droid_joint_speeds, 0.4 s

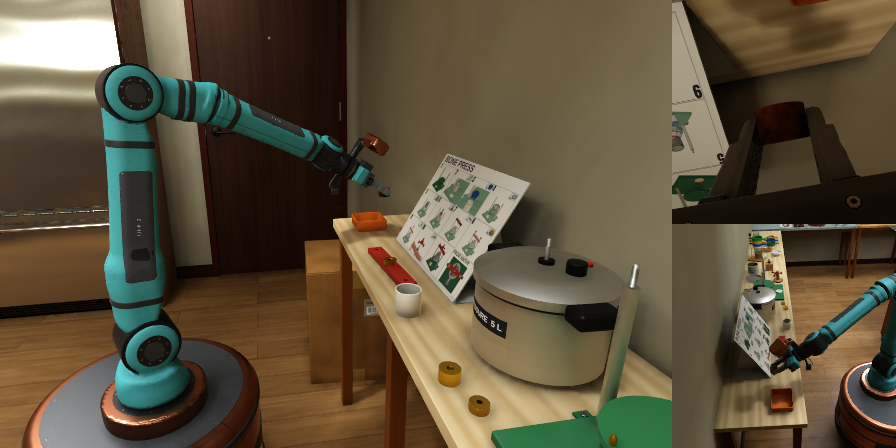R joints -83 0 114 -58 22 69, 228 721 145, 42 71 -56, -87 50 -1, 35. Camera 1087 -311 464, -69 66 -31, 69 72 -1

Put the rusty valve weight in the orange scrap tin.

[-0.16, 0.15, 0.07, -0.55, -0.06, 0.62, 0.82]
